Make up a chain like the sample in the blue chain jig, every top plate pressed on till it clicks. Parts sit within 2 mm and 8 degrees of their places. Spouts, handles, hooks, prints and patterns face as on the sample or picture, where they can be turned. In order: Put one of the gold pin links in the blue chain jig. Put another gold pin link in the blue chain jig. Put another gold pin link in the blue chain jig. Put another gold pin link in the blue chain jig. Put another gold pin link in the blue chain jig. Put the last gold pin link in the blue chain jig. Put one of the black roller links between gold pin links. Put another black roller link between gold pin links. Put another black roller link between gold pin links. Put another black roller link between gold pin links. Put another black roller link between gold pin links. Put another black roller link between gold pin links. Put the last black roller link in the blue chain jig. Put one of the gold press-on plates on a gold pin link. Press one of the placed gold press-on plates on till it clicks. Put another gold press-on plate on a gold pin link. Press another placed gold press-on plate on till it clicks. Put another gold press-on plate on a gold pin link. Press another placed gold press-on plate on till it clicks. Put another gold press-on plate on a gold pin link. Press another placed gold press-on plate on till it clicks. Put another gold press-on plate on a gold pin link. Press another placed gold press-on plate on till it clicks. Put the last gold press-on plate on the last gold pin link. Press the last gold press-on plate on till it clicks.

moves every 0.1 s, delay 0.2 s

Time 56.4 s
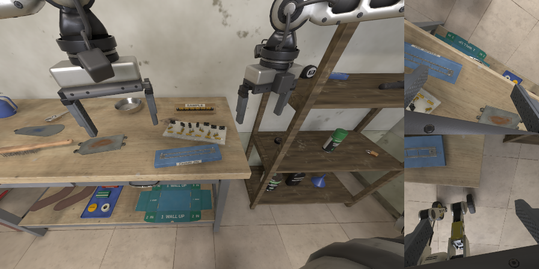C541 R537553331500600500594500533110e597491291 L459547310500600500406500466110e403503266 E481540

hold
B501500496
B502500487
B504500474
R501500500 B506500461
L501500501 B508500449
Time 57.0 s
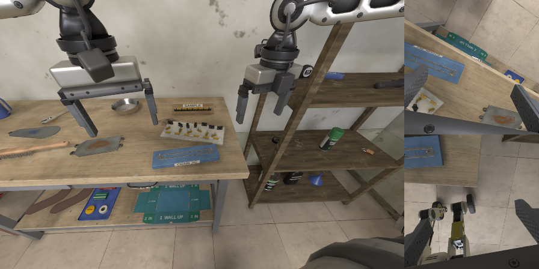C541 R537553331500600500594500533110e597491292 L459547310500600500406500466110e403503265 E481540

R501500500 B510499440
L501500500 B511499434
R501501500 B511499429
B511499426
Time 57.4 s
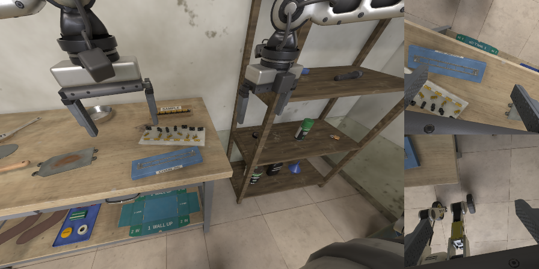C541 R538553331500600500594500533110e596491293 L459547311500600500406500466110e402503263 E481540

B511499426
B511500429
B511500435
B510499442
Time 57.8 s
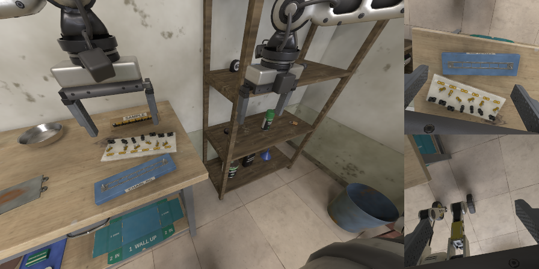C541 R538554331500600500594500533110e596491293 L459547310500600500406500466110e402502263 E481540

B508499451
B506500461
R499499500 B504500473
B502500487
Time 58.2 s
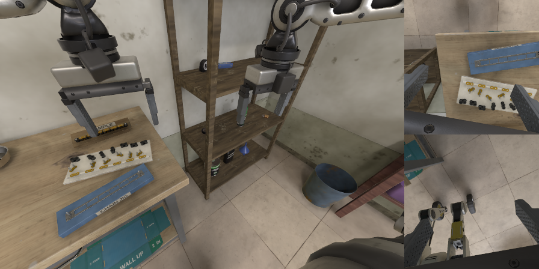C541 R538554330500600500594500533110e598491291 L459547310500600500406500466110e403502266 E481540

R499500500 L499500500 B505500495
B517500495
B531500491
B536500489
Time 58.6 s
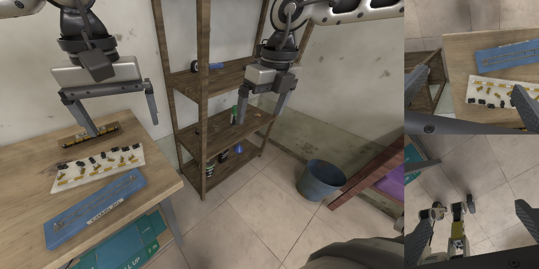C540 R537553331500600500594500533110e597491291 L459546311500600500406500466110e403503266 E481540

B529500491
B513500496
hold
hold
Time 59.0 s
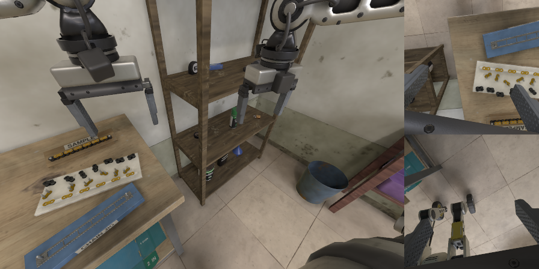C541 R538554330500600500594500533110e598490290 L459547310500600500406500466110e403502264 E481540

hold
hold
hold
hold
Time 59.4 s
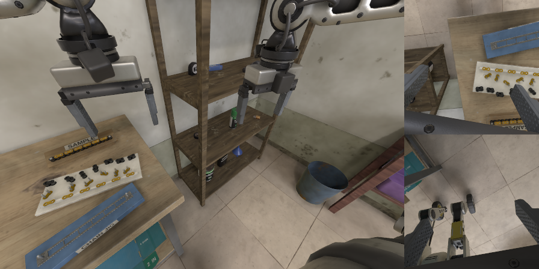C541 R537554331500600500594500533110e597491291 L459547310500600500406500466110e403502266 E481540

hold
hold
E507501
E529504
E560508
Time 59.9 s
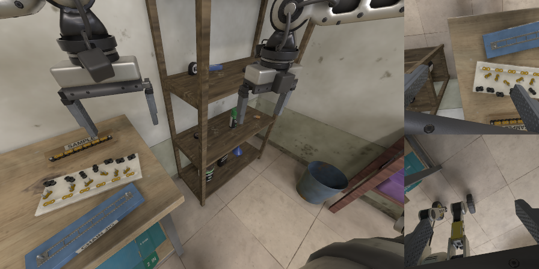C541 R538554331500600500594500533110e597491291 L459547311500600500406500466110e403503266 E481540

E594512
E620515
E635516
E636516
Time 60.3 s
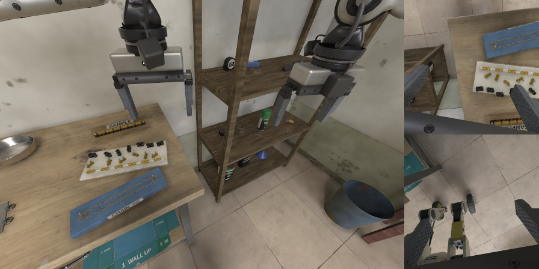C543 R564553317500600500600500506110e611490262 L483546319500600500400500493110e417502291 E497543

E623515
E598512
E563508
hold
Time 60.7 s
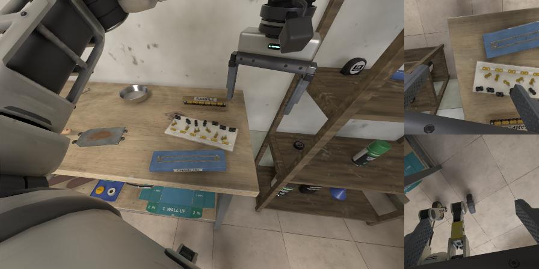C547 R601551269500600500587500451110e611488198 L534545314500600500413500549110e464500327 E529546

hold
hold
hold
hold
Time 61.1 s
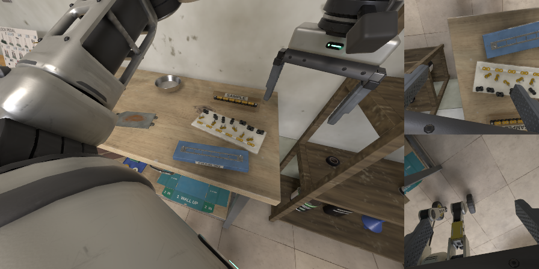C548 R606551252500600500578500438110e604488181 L547544308500600500421500562110e479500332 E539548

hold
L501493501500494500500
L501486503500487500500
L502486506500484500500
L504491509500483500500
L504495511500482500500
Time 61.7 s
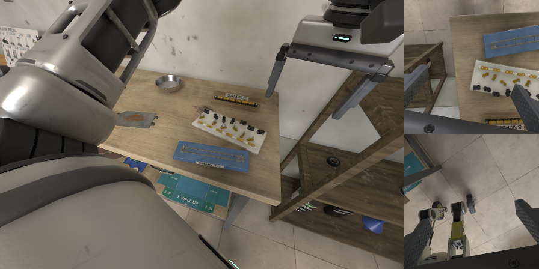C548 R606551252500600500578500438110e604488180 L547541309500600500416500554110e480498331 E539548

L504498511500482500500
L504499511500482500500
L505500512500482500500
L505500512500482500500
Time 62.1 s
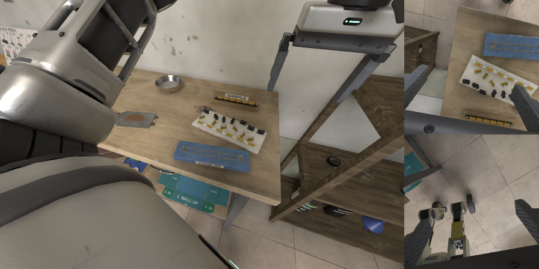C548 R606551252500600500578500438110e604488180 L549538312500600500406500533110e480497330 E539548

L504500511500482500500
L504500511501482500500
L505501512501482500500e502496497
L505500512500482500500e502496497
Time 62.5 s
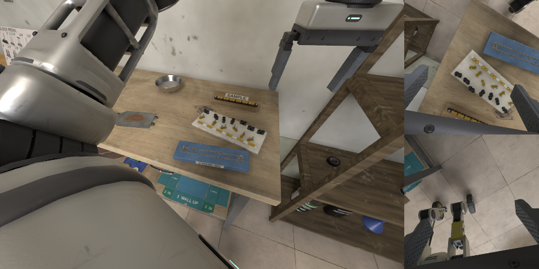C548 R606551252500600500578500438110e604488180 L551538318500600500400500502110e481497330 E539548

L504499511500482500500
L504500511500482500500
L505500512500482499500
L505500512500482499500
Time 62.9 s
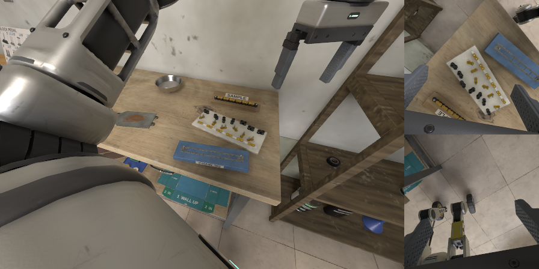C548 R606551252500600500578500438110e604488180 L553538323500600500403500474110e482495329 E539548

L505500511500482500500
L504501511500482500500
L504501512501482500500
L504500512501482500500
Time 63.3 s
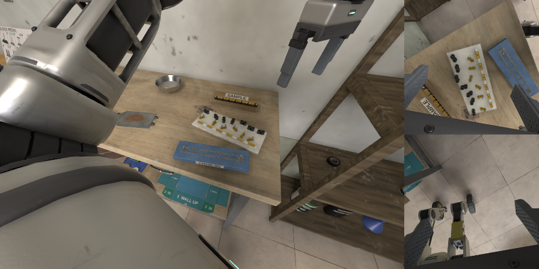C548 R606551252500600500578500438110e604488180 L555538328500600500414500448110e484495328 E539548

L505499511500482500500
L505500511500482500500
L504500512500482500500
L504500512500482500500
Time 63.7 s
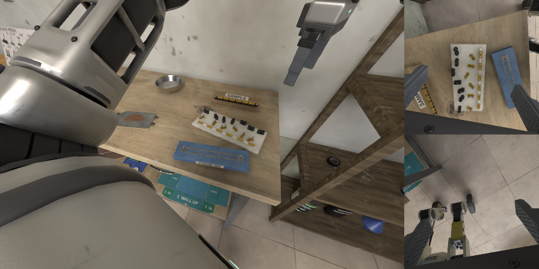C548 R606551252500600500578500438110e604488180 L557538334500600500432500427110e486496327 E539548

L505500511500483500500
L505500510500483500500
L504500509500482500500
L502501507500483500500
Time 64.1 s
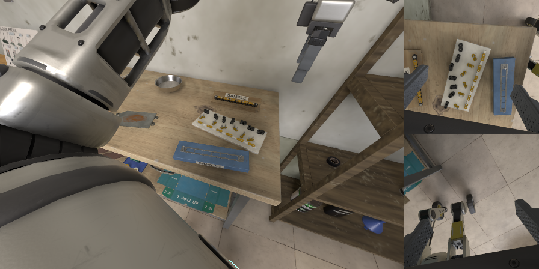C548 R606551252500600500578500438110e604488180 L559538339500600500455500411110e489496326 E539548

L501500505501486500500
L501500502501492500500
hold
hold
